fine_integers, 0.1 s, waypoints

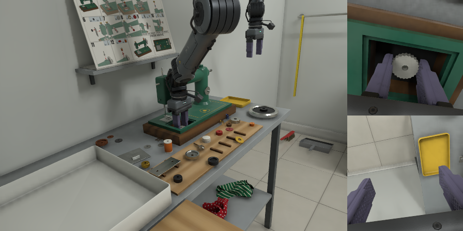R 159 -365 255, 0 0 -100, 0 100 0, 94. L 203 178 35, 1 0 -100, -1 100 0, 36. Base. Camera -430 854 449, 66 -66 -36, -73 -68 -7
15880,-36476,25461,21,-31394,-38,9400,20254,17815,3531,-213,31361,-49,3649,0,0,0

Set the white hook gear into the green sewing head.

15882,-36477,25511,16,-31287,-11,9400,20254,17815,2731,-217,31431,-40,4749,47,-75,-3
